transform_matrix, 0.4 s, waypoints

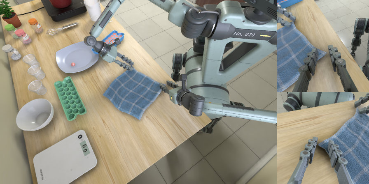R 128 -493 773, -10 71 -70, 99 14 1, 30. L 229 -284 772, -70 -42 -58, -51 86 -1, 30. Camera 645 -344 1378, -50 -10 -86, -16 99 -2
right matrix: -0.103 0.990 -0.097 0.128 0.688 0.141 0.712 -0.493 0.718 0.006 -0.696 0.773; gripper: 0.030
left matrix: -0.502 -0.507 -0.701 0.229 -0.283 0.862 -0.421 -0.284 0.817 -0.013 -0.576 0.772; gripper: 0.030

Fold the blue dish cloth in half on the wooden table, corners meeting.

right matrix: -0.101 0.990 -0.100 0.126 0.688 0.142 0.711 -0.493 0.718 0.002 -0.696 0.769; gripper: 0.023
left matrix: -0.504 -0.500 -0.704 0.228 -0.289 0.866 -0.408 -0.283 0.814 -0.002 -0.581 0.766; gripper: 0.024
